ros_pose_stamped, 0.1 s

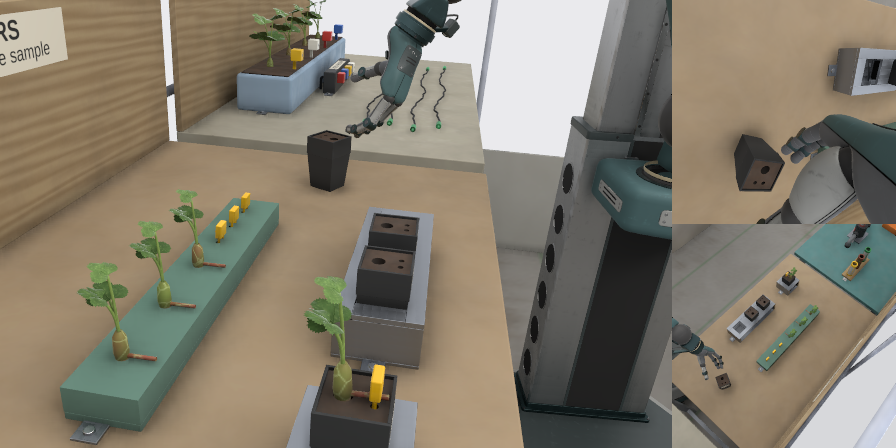R 100 -562 970, -45 -70 -56, 72 8 -69, 88, tips 15 -5 125, 21 98 126, 4 98 126. Base. Camera 1092 -531 1199, -91 -5 -41, -8 100 5
pose: {position: {x: 0.1000, y: -0.5618, z: 0.9700}, orientation: {x: 0.486, y: 0.736, z: -0.471, w: 0.003}}
gripper: {position: 0.0881}
thumb: {thumb_x: 0.0150, thumb_y: -0.0048, thumb_z: 0.1246}
index: {index_x: 0.0214, index_y: 0.0984, index_z: 0.1257}
middle: {middle_x: 0.0038, middle_y: 0.0983, middle_z: 0.1256}
base: {forward: 0.0000, left: 0.0000, turn_left: 0.000}

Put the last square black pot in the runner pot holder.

pose: {position: {x: 0.0988, y: -0.5726, z: 0.9690}, orientation: {x: 0.378, y: 0.833, z: -0.401, w: -0.053}}
thumb: {thumb_x: 0.0151, thumb_y: -0.0052, thumb_z: 0.1246}
index: {index_x: 0.0213, index_y: 0.0991, index_z: 0.1249}
middle: {middle_x: 0.0038, middle_y: 0.0987, middle_z: 0.1250}
